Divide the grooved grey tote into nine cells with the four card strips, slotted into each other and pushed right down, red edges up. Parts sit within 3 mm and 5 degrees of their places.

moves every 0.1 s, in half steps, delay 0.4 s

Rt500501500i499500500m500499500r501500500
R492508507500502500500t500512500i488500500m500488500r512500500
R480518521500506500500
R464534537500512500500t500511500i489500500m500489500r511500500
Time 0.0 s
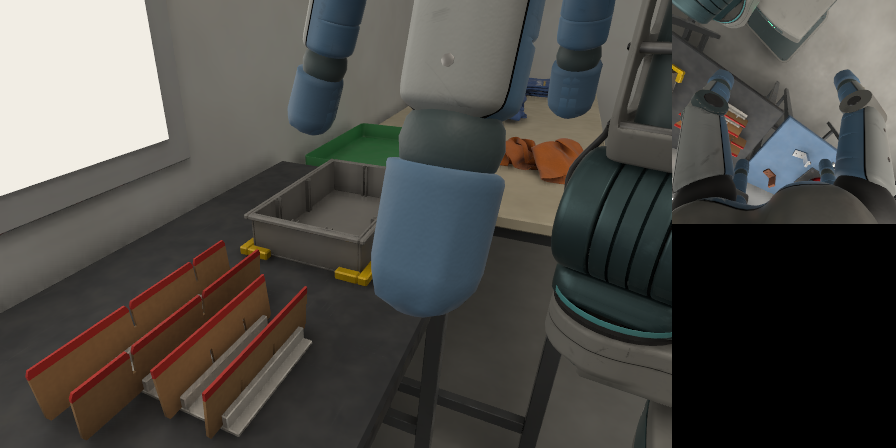C527 R521513283500600500447500415160t500407658i593500658m500593658r407500658e567479328

R450546550500516500500t500510499i490500499m500490499r510500499
R438556559500520500500t500511500i489500500m500489500r511500500
R433562564500522500500t500511500i489500500m500489500r511500500
R432564565499522502500t500512500i489500500m500489500r511500500
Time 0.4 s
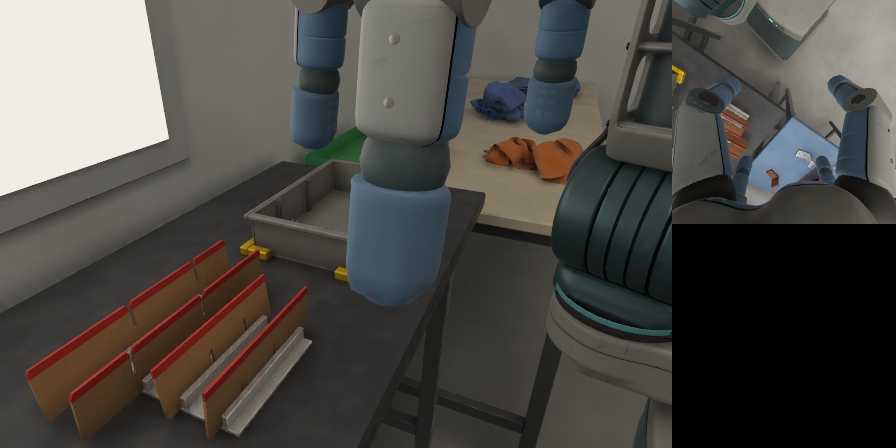C527 R517516286500600500443500418144t500419658i582500658m500582658r418500658e568479329

R431564567501522503500t500511500i489500500m500489500r511500500
R429564566501522503500t500511500i489500500m500489500r511500500
R429566566502522501500t500512500i489500500m500489500r511500500
R429566568499522502500t500512500i489500500m500489500r511500500
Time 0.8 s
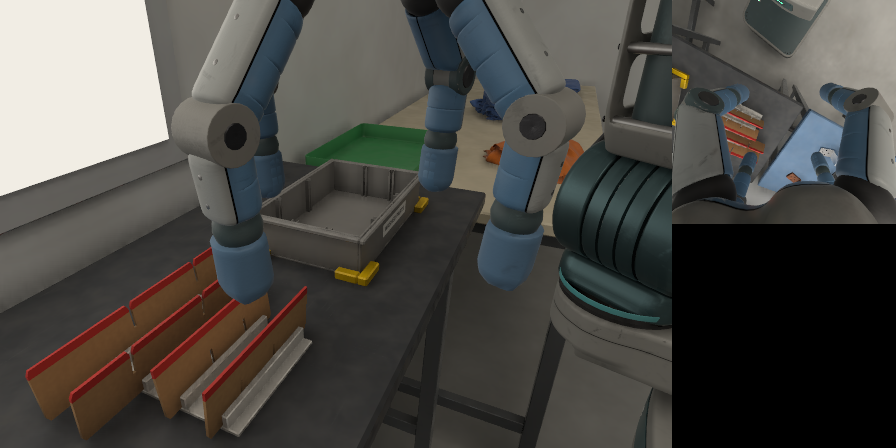C527 R503529299501600500431500427119t500432658i570500658m500570658r430500658e566479331

R429564568499522502500t500512500i488500500m500488500r511500500
R429564566499522502500t500512500i488500500m500488500r512500500
R430564565501522503500t500512500i488500500m500488500r512500500
R429564566501522503500t500513500i487500500m500487500r513500500
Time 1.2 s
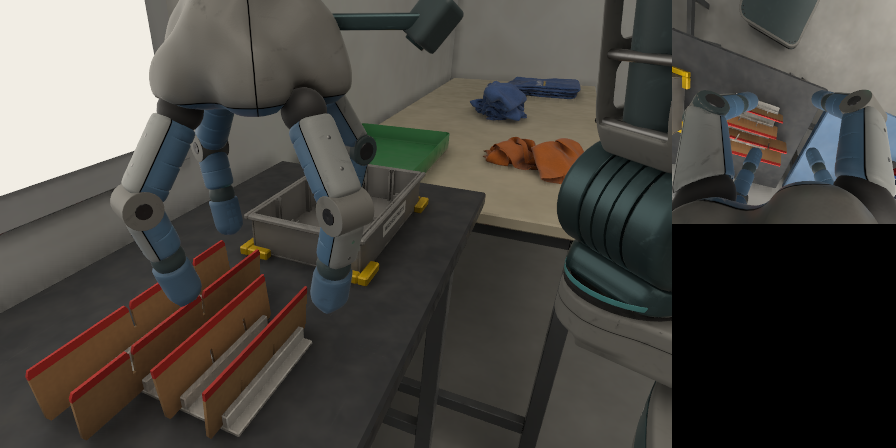C527 R489542313501600500421501439092t500446658i558500658m500557658r443500658e558481332

R429564566501522503500t500513500i487500500m500487500r513500500
R433560559501520503500t500511500i487500500m500487500r513500500
R443552551501518503500t500506500i488500500m500488500r512500500
R456538540502514501500t500503499i494500499m500494499r506500499
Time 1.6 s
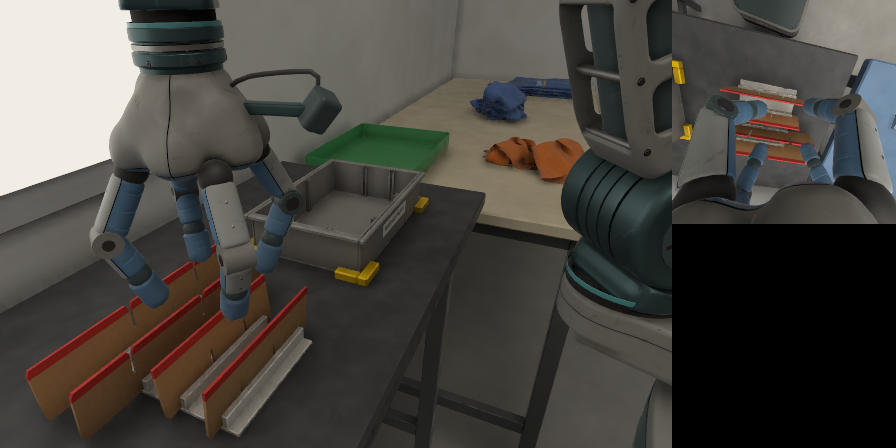C527 R474556327501600500412501452064t500461658i544500658m500544658r456500658e545485334

R469528528502510501500t500502499i497500499m500497499r503500499
R481516514501506503500t500501500i498500500m500498500r503500500
R492506507i498500500m500498500r502500500
hold
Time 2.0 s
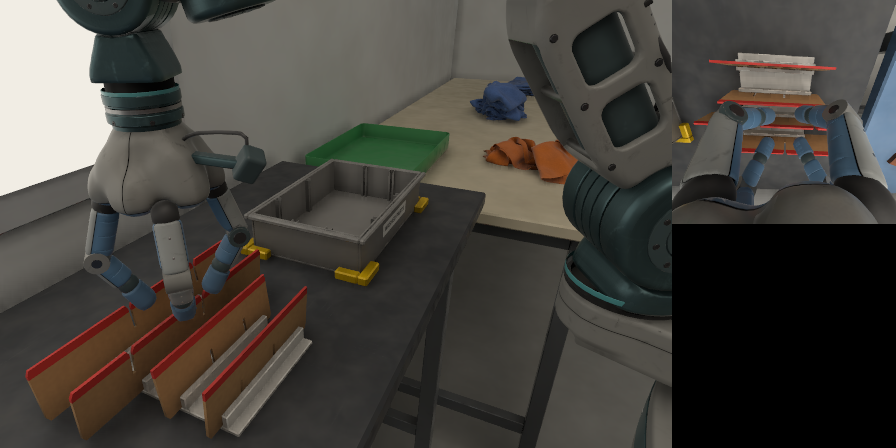C527 R462567338501600500407501464040t500471658i530500658m500530658r469500658e533492337

hold
hold
hold
R503508506e502506508
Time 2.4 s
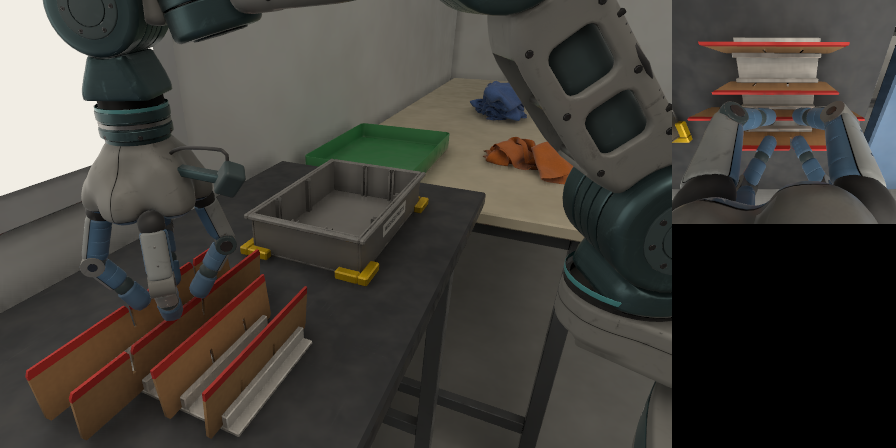C527 R460569340500600500406500466037t500472658i528500657m500528657r472500658e531493337

R507520513
R507532513
R504536509
R502532505
R502522505
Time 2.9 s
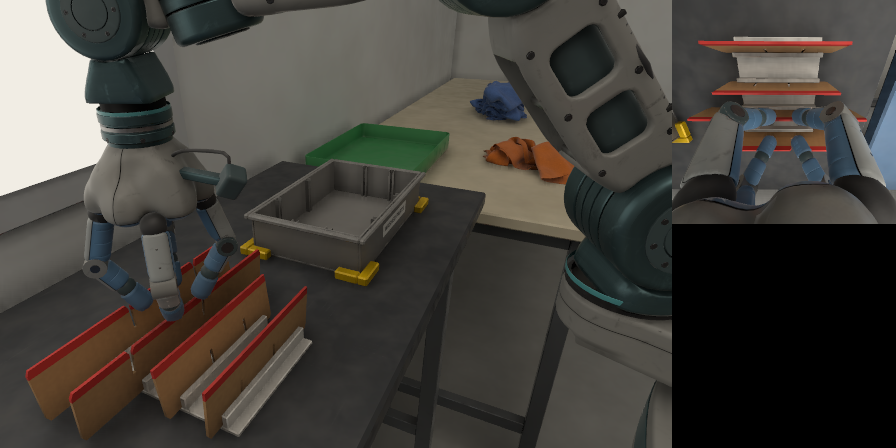C527 R460571341500600500406500466037t500472658i528500657m500528657r472500658e532494339

R499512502
hold
hold
Rt500505500i495500500m500495500r505500500
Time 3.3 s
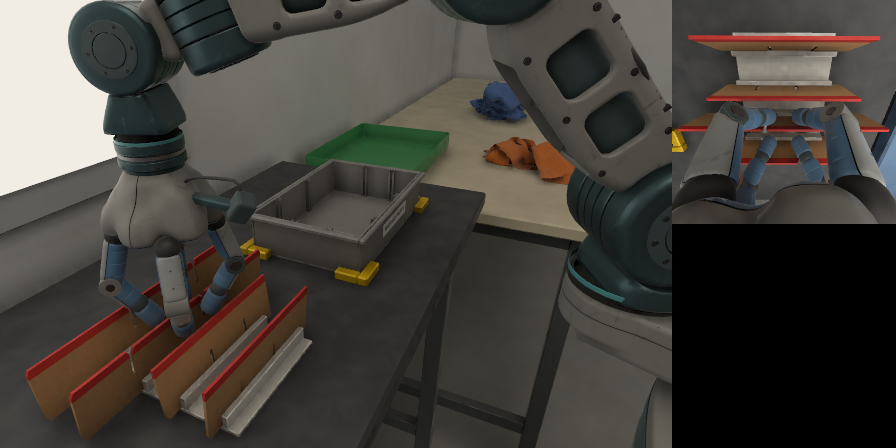C527 R461577343500600500406500466037t500472658i528500657m500528657r472500658e531495340

hold
Rt500506500i495500500m500495500r505500500
Rt500506500i495500500m500495500r505500500
Rt500506500i495500500m500495500r505500500
Rt500506500i495500500m500495500r505500500
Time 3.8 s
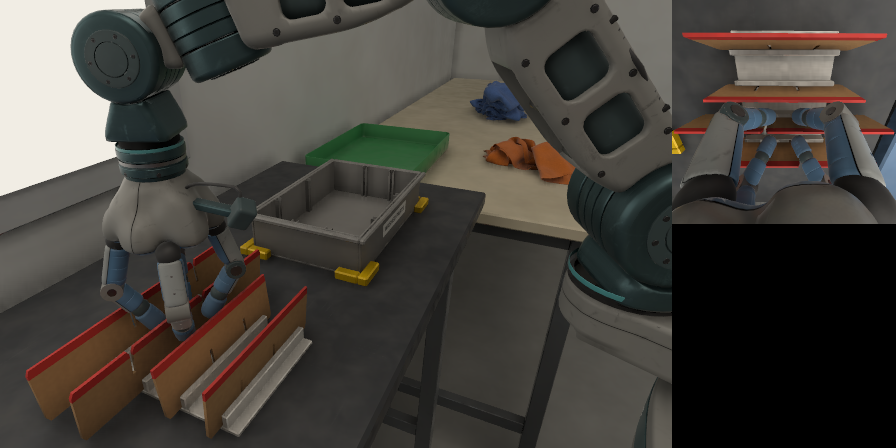C527 R461578343500600500406500466033t500474658i526500657m500526657r473500658e531495340

Rt500506500i495500500m500495500r505500500
Rt500506500i495500500m500495500r505500500
Rt500506500i495500500m500495500r505500500
Rt500506500i495500500m500495500r505500500
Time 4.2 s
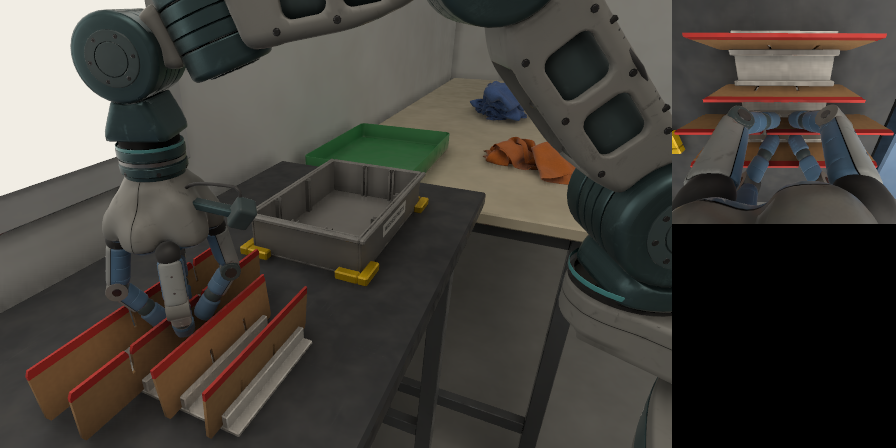C527 R461578343500600500406500466020t500482658i520500658m500520658r479500658e531495340

Rt500501500i495500500m500499500r503500500
Rt500500499i495500500r500500499
Ri494500500r500500499
Rt500508497i493500496m500491496r509500496
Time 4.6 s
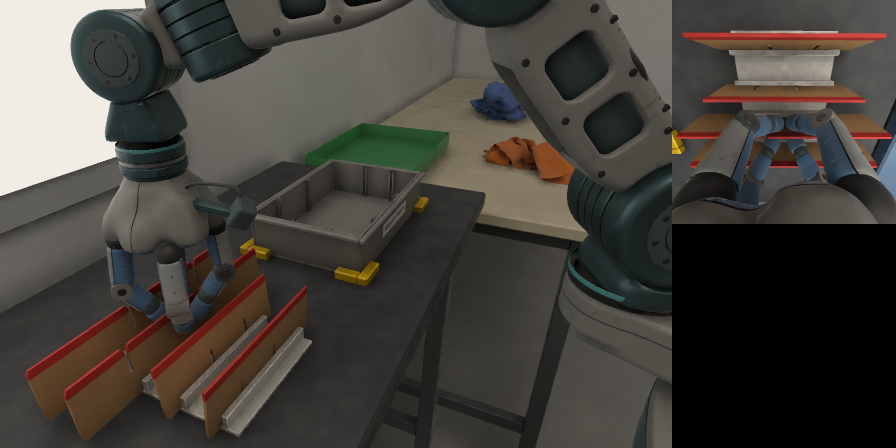C527 R461578343500600500406500466009t500488658i515500658m500516658r484500658e531495340

Rt500517491i480500487m500477487r523500487
Rt500525485i469500476m500466477r535500477
R500496500t500526483i466500473m500464474r536500474
R500484500t500525483m500466475r534500475
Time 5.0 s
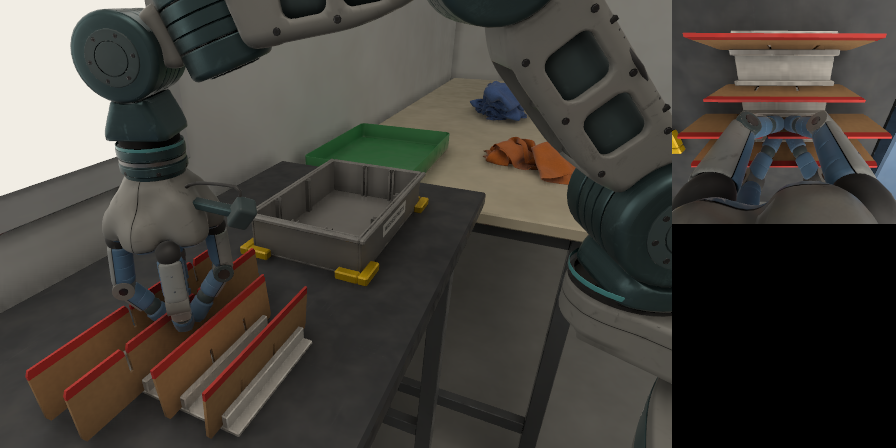C527 R461578343500600500406500466009t500487658i512500659m500516658r484500658e531495340

R500470500
R500452500
R500440500
R500438500
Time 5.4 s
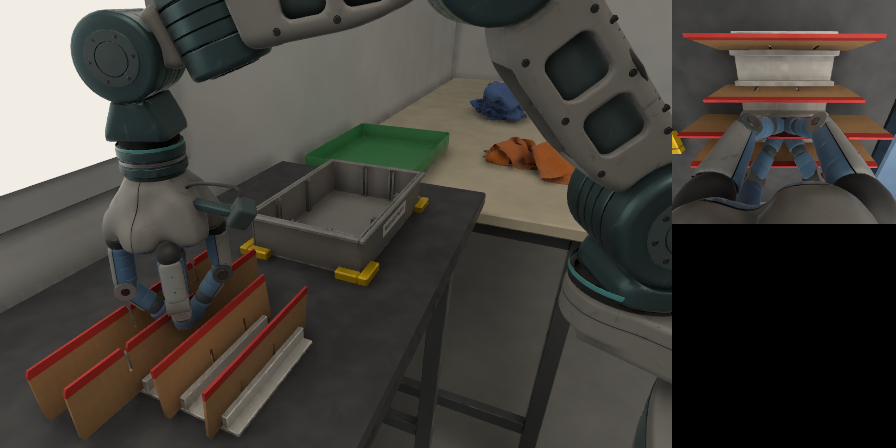C527 R461577343500600500406500466003t500490657i510500657m500512657r488500657e531495339

R500444500
R500458500
R500472500
R500486500
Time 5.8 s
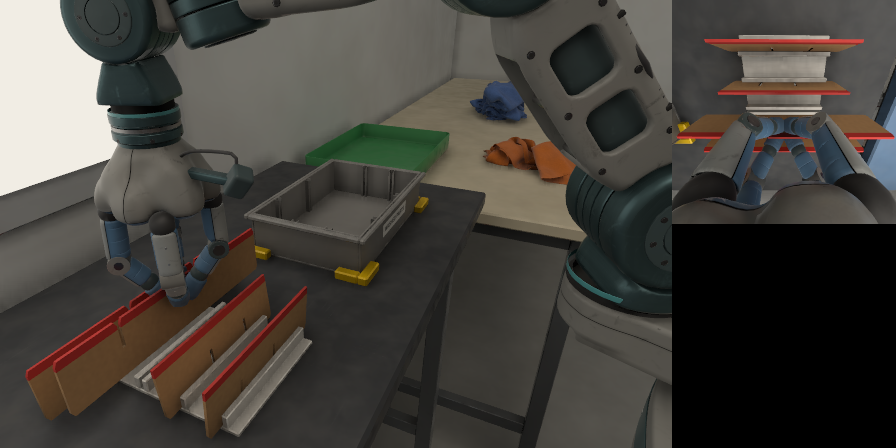C527 R461567343499600500406499466003t500490657i510500657m500512657r488500657e533493339

hold
hold
hold
R509496516
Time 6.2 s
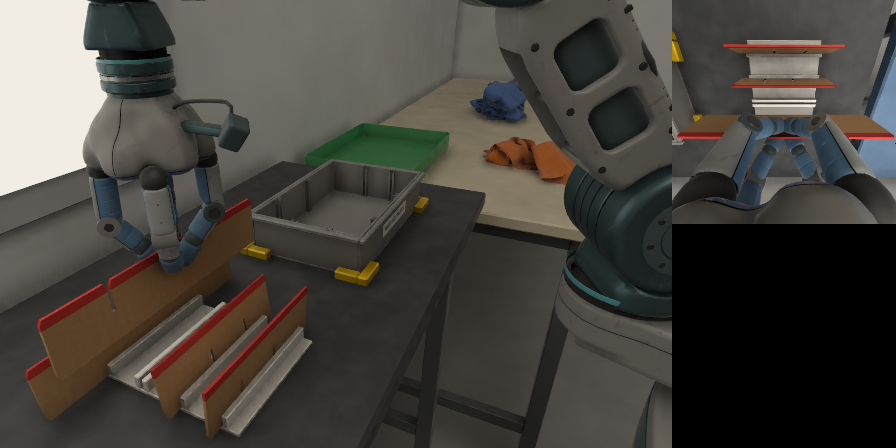C527 R461559343500600500406500466003t500490657i510500657m500512657r488500657e533492338

R519492536
R531488560
R538486576
R544488586
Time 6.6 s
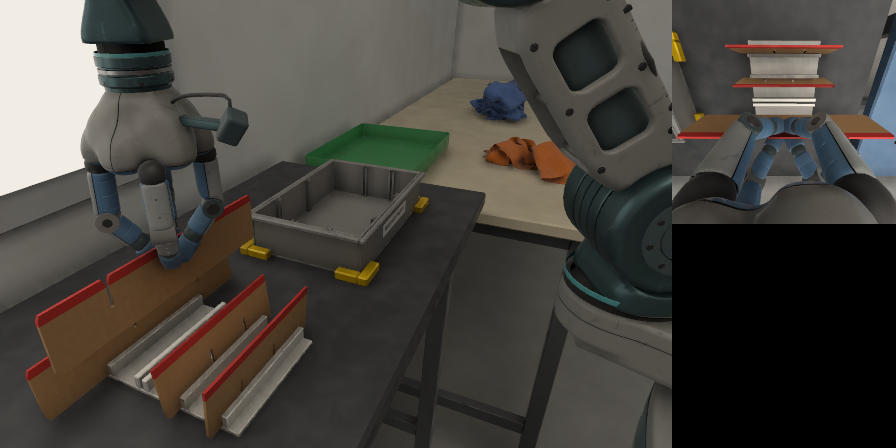C527 R461558343500600500406500466003t500490657i510500657m500512657r488500657e534492339

R546490591t500525483m500467476r533500476
R547496594
R547498594
R547500594
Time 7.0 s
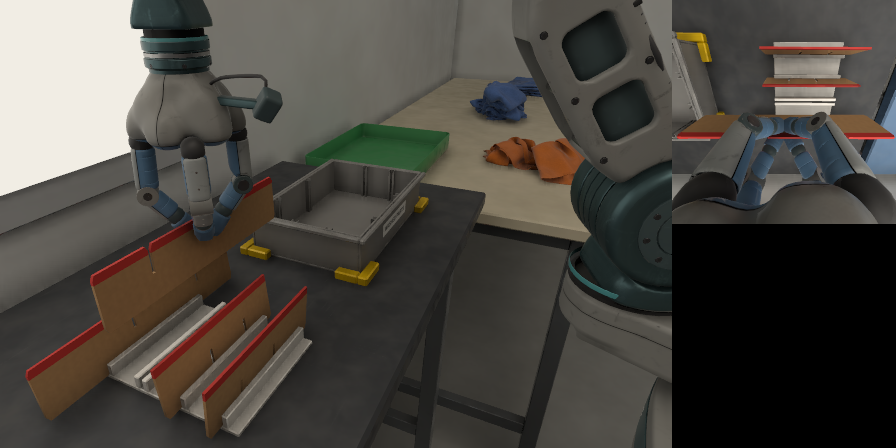C527 R469556358499600500406499466003t500490657i510500657m500512657r488500657e540490345

R548500592e528506545
R548502592
R548500595501502498500
R548502592
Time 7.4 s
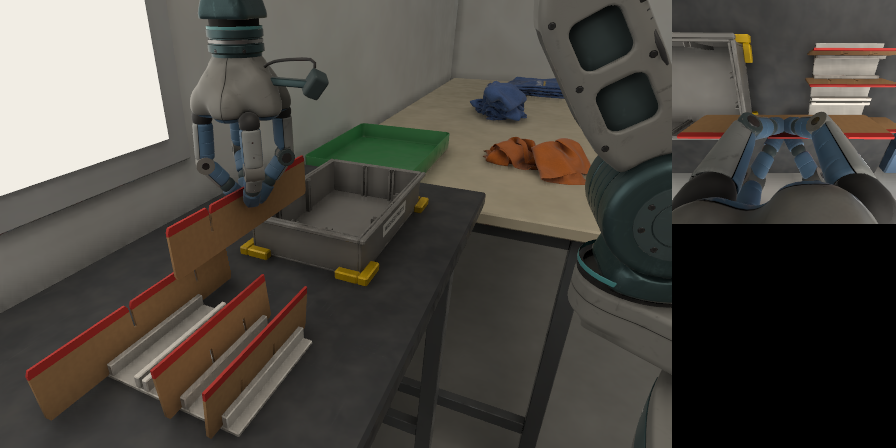C527 R478555378499600500406499466003t500490657i510500657m500512657r488500657e547489354

R546502591
R547504594
R546506591
R541510579
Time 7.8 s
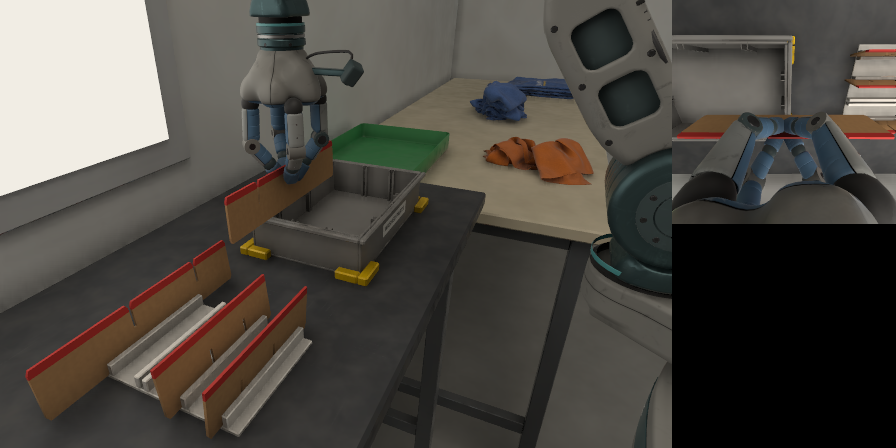C527 R488556397500600500406500467003t500490657i510500657m500512657r488500657e551491362

R534514567
R526514548
R515512531r532499477
R507512515
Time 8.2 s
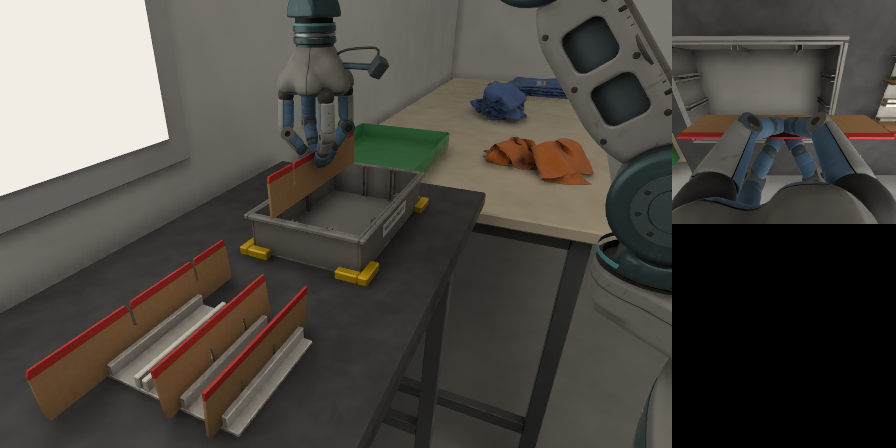C527 R497557416501600500406500467003t500490657i510500657m500512657r488500657e554494371

R502510505
R500508500
hold
R500502500
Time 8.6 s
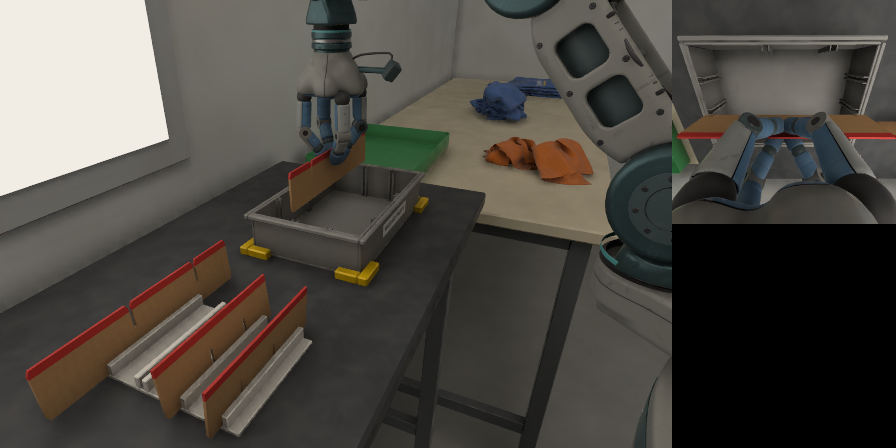C527 R501560423500600500406500467003t500490657i510500657m500512657r488500657e554495375

hold
hold
hold
R501502498499500502500
R503504499
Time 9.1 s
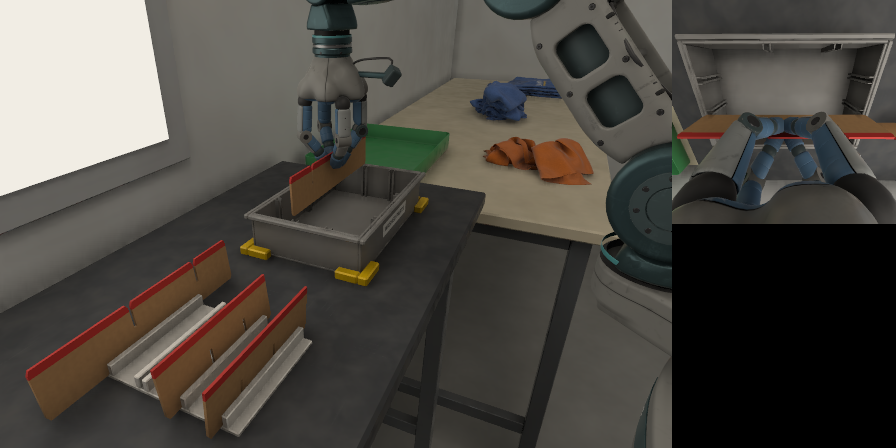C527 R501561423500600500406500467003t500490657i510500657m500512657r488500657e554496375

R504508502t500526482i466499473r532499477
R500512500
R498518499
R501520498
R501526498
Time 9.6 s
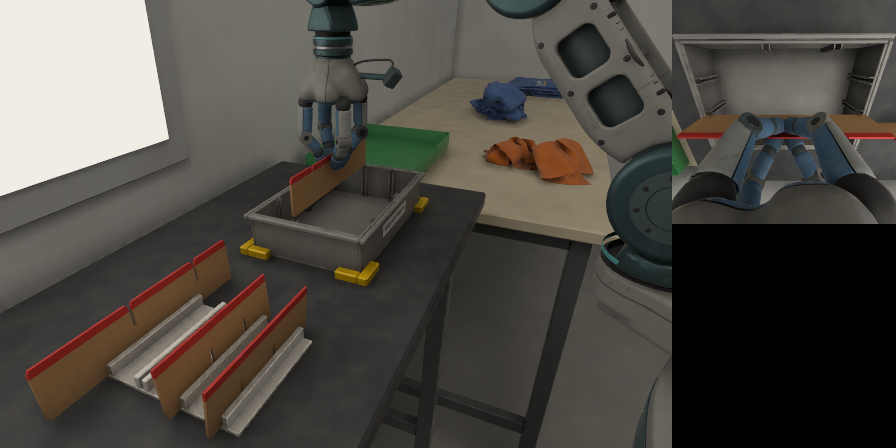C527 R502561423500600500406500467003t500490657i510500657m500512657r488500657e555495375

R501530498502500501500
R501534498
R501534498502500501500
R500534500504500502500
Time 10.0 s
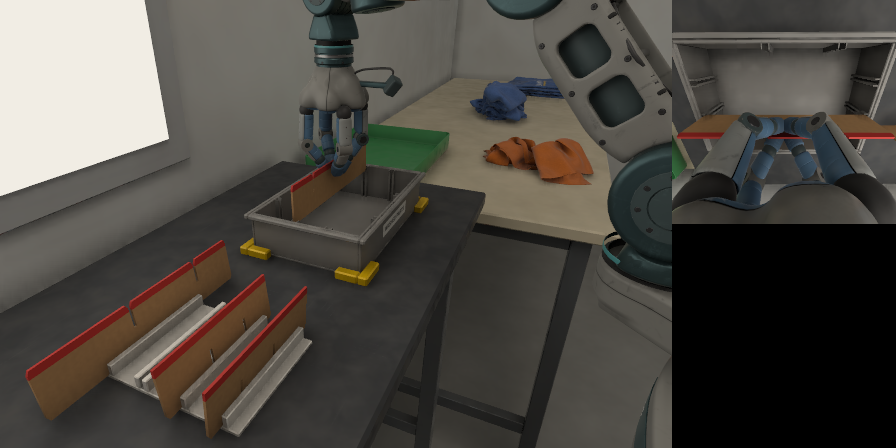C527 R502565423500600500406500467003t500490657i510500657m500512657r488500657e556496375

R500534500i466499473m500468477r532499478
R500528500
R500522500
R500514500
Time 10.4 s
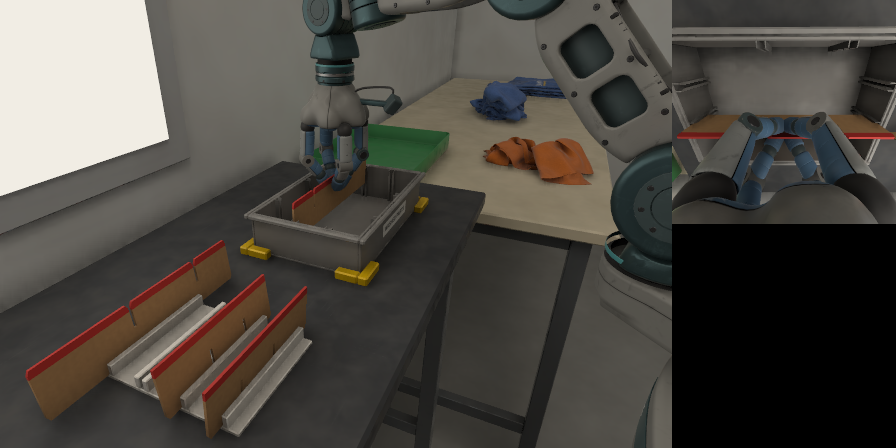C527 R502572423499600501406500467003t500490657i510500657m500512657r488500657e556496375

R501510498
hold
R500504500
hold
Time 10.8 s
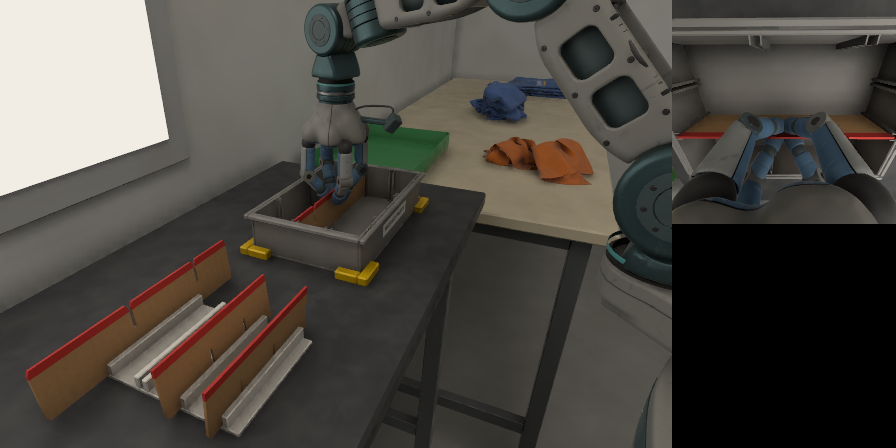C527 R502578423499600502406499467003t500490657i510500657m500512657r488500657e556496376

hold
Rt500520487i473499481m500475484r525499485
Rt500507496i490500494m500491495r509500495
Rt500499500i501500500m500501500r499500500
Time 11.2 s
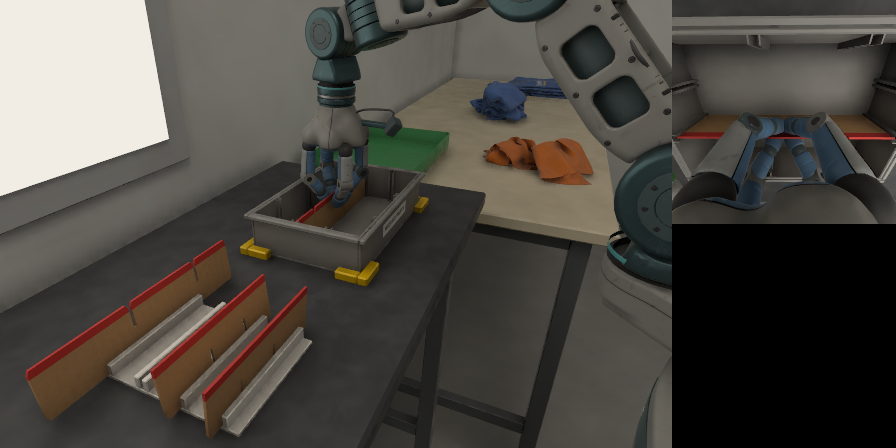C527 R502578423498600502406499467003t500490657i510500657m500512657r488500657e556496376

Rt500497500i503500500m500503500r497500500
Rt500495500i505500500m500505500r495500500
Rt500492500i507500500m500507500r493500500
Rt500492500i507500500m500507500r493500500
Rt500496500i504500500m500503500r497500500
R500498500m500499500r501500500
R500486500t500501500
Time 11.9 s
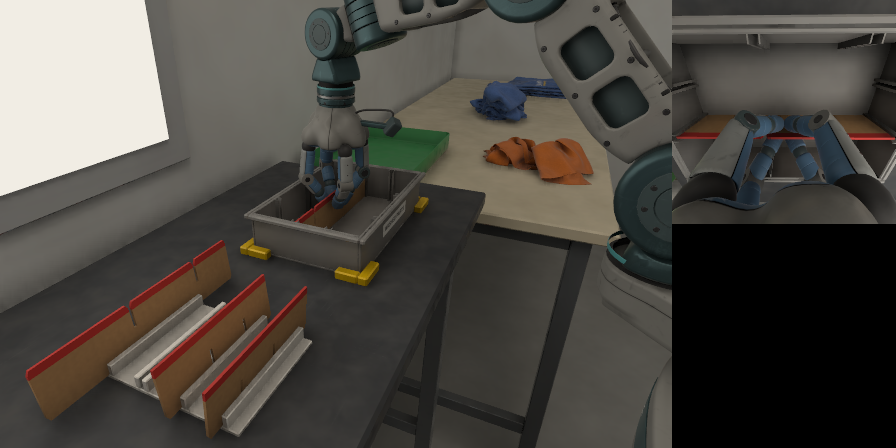C527 R502579423499600502406499467014t500485658i515500657m500517657r483500657e555496376

R500472500t500494500i507500500m500506500r494500500
R497460496t500492500i509500500m500509500r491500500
R492456489t500492500m500508500r492500500
R475456466
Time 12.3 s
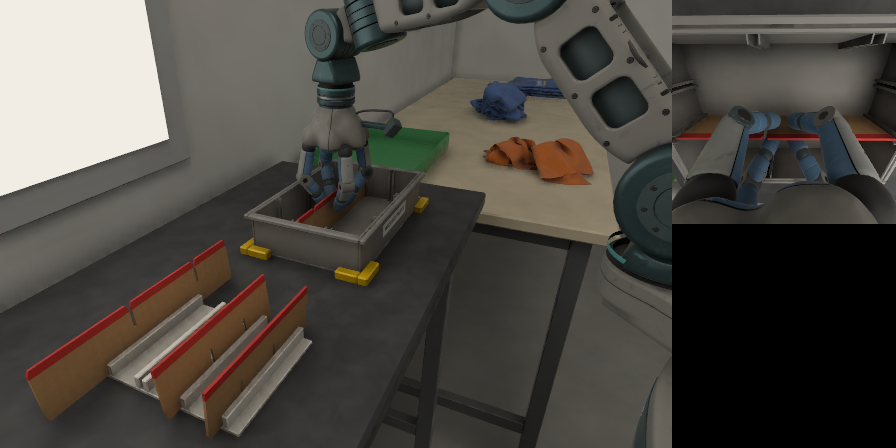C527 R502578423499600502406499467020t500480658i519500657m500519657r481500657e556496376

R459462441e487492474
R443476421
R438490414498500499500
R436496408
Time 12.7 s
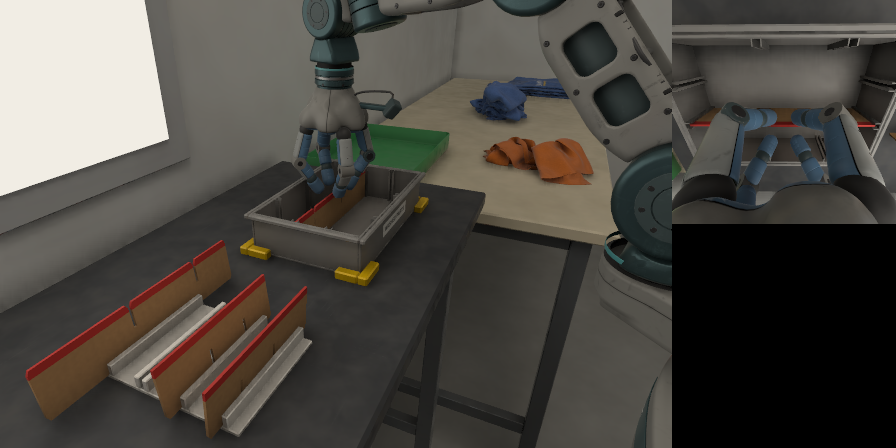C527 R500569420498600502406499467036t500472658i527500657m500527657r473500657e556494373

R436498408
R437498411
R435498410
R434502409498500499500
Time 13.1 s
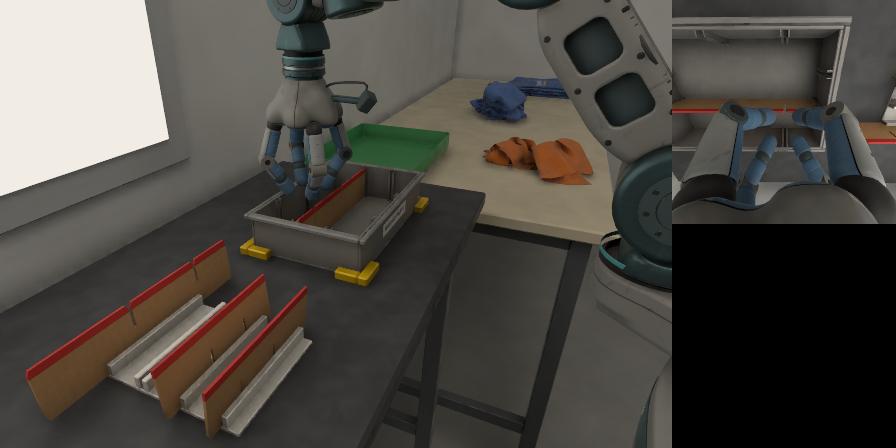C527 R487566403499600502406500467037t500472658i528500657m500528657r472500657e550493365

R435504410
R437508411
R437508411
R435508410
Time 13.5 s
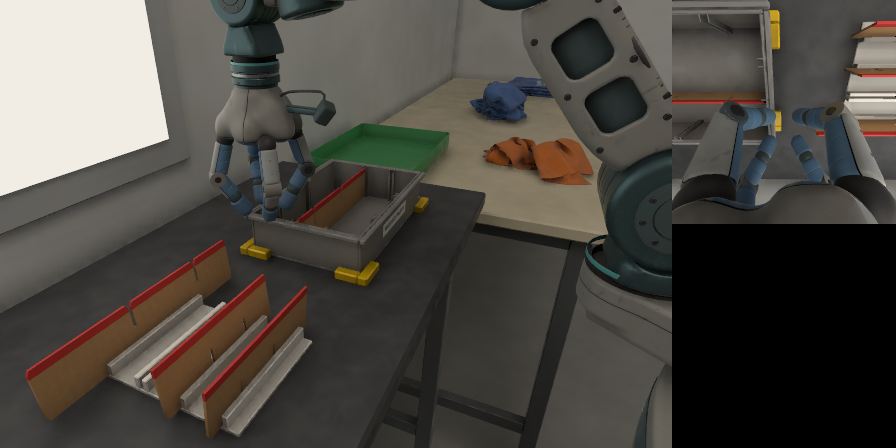C527 R474566384499600501406500467037t500472658i528500657m500528657r472500657e541493357

R436508413
R443508421498498499500
R454506434
R465504451
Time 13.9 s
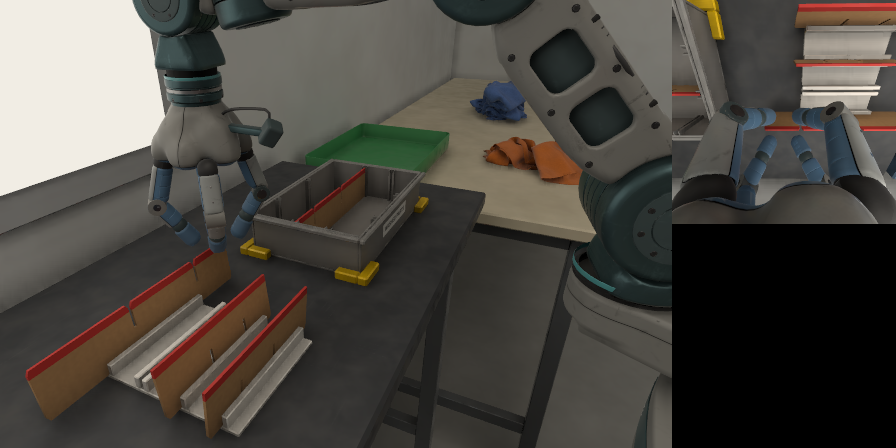C527 R461567365500600501406500467037t500472658i528500657m500528657r472500657e531497348

R477502467
R488500484
R496500495
hold
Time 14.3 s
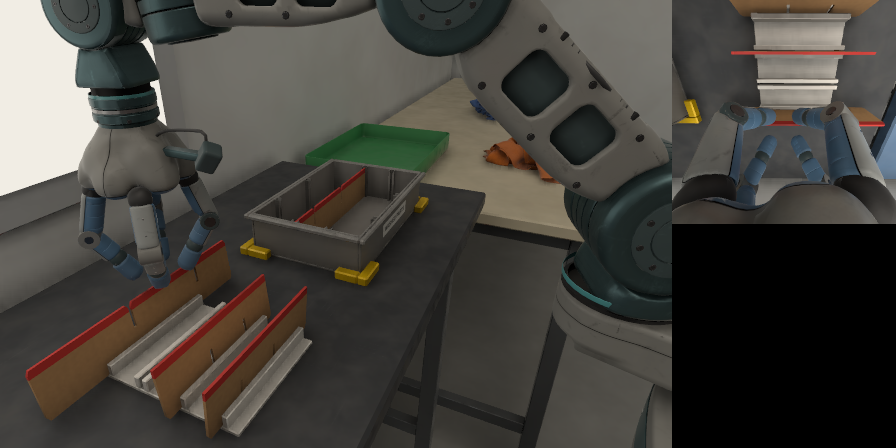C527 R451569350501600500406501466037t500472658i528500657m500528657r472500657e522501340

hold
R500510500
R499522502t500501500i499500500m500499500r501500500e501510507
R499532502t500505498i493500497m500493497r507500497
R499534502t500505500i495500500m500496500r504500500
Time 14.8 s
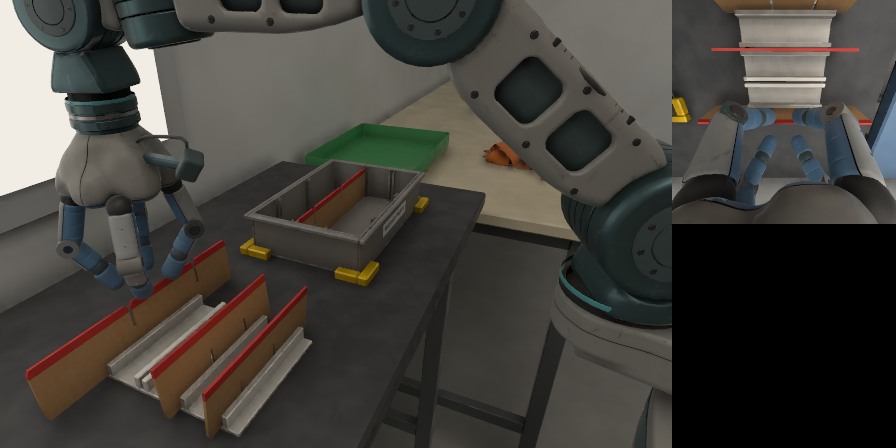C527 R449569348500600500406500466037t500472658i528500657m500528657r472500657e521502339

R501528498t500507497i490500496m500490496r510500496
R503520499t500501501i499500502m500500502r500500502
R502510501t500506497i491500496m500490496r510500496
Rt500497502i504500502m500504502r496500502
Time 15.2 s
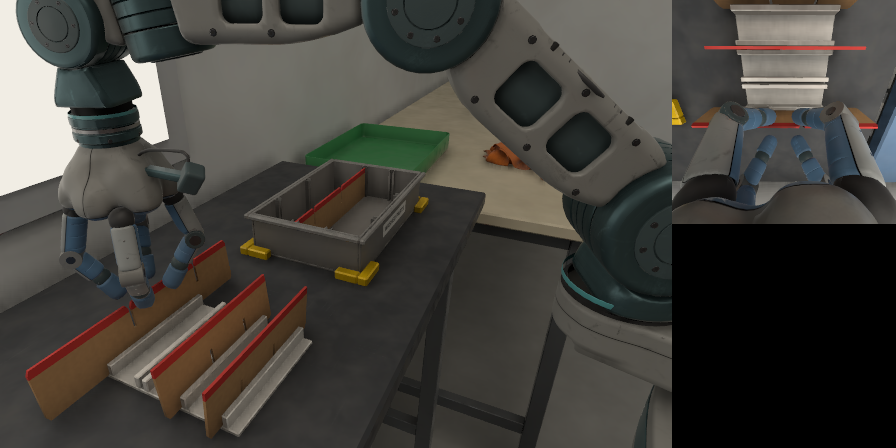C527 R449574349500600500406500466031t500474657i525500656m500525656r475500656e520504340

Rt500506498i491500496m500491496r509500496
Rt500500502i501500503m500501503r499500503
Rt500502501
Rt500501502i501500503m500501503r499500503
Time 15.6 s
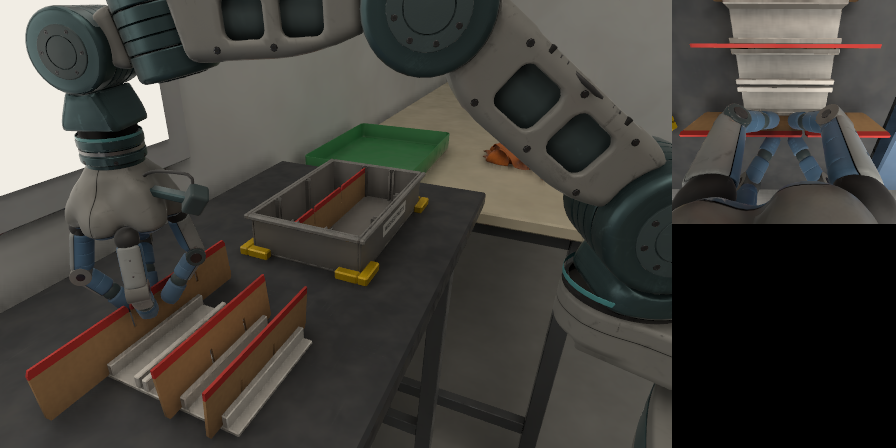C527 R449577348500600500406500466020t500480656i519500655m500519655r481500655e520504340

Rt500503501i497500501m500497501r503500501
Rt500505500i495500500m500495500r505500500
Rt500505500i495500500m500495500r505500500
Rt500505500i495500500m500495500r505500500
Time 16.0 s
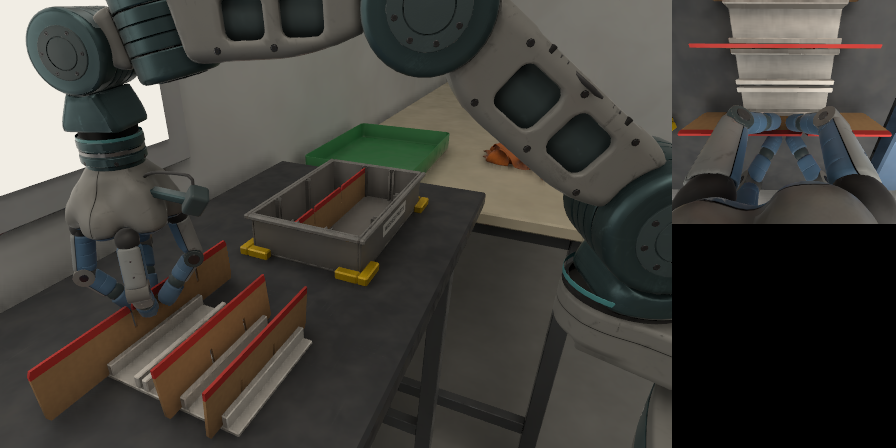C527 R449577348500600500406500466019t500481657i518500657m500518657r482500657e520504340

Rt500505500i497500500m500497500r505500500
Rt500505497i492500496m500492496r508500496
Rt500513491i479500486m500479486r521500486
Rt500521485i468500476m500467476r532500476
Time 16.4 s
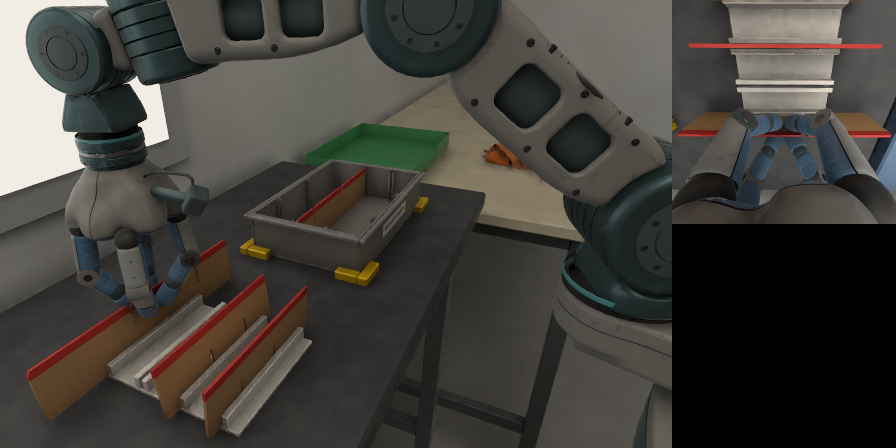C527 R449577348500600500406500466010t500485658i515500658m500514658r486500658e520504340

Rt500522485i467500474m500467474r533500474
R500498500i468500476m500468476
R500486500t500520487r532500476
R500470500
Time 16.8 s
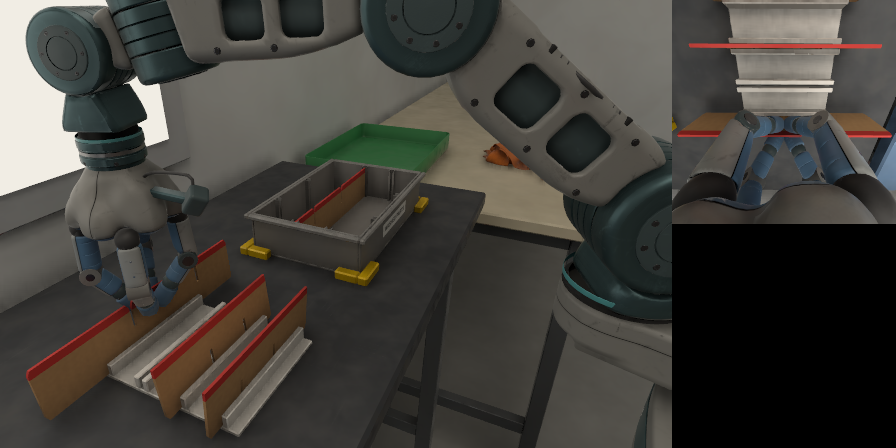C527 R449577348500600500406500466004t500488656i511500656m500511656r489500657e520504340

R500450500
R500438500
R500438500
R500446500
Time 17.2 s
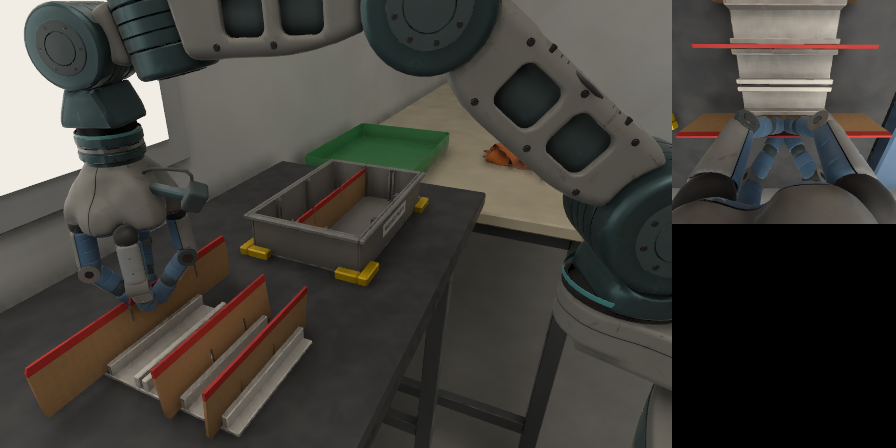C527 R449574348500600500406500466003t500489656i511500656m500511656r489500656e521503340

R500458500
R501472498e499502502
R502486501e499504506
Re500504504
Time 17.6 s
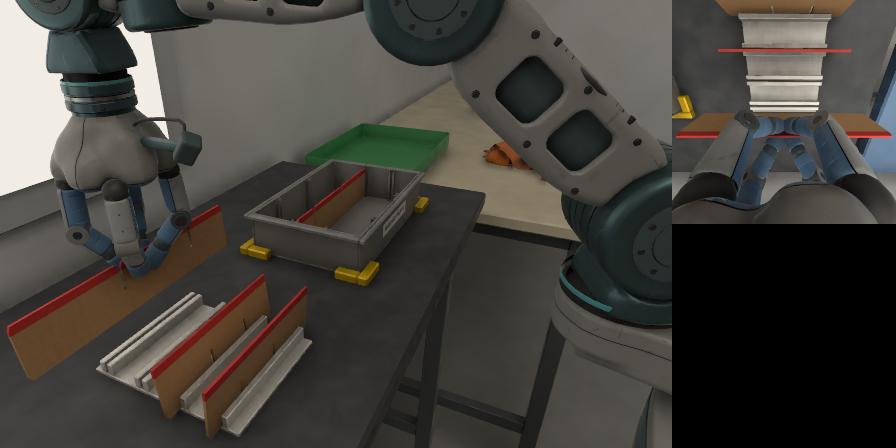C527 R449562348500600500406500466003t500489656i511500656m500511656r489500656e521502339

R500500500
hold
hold
hold
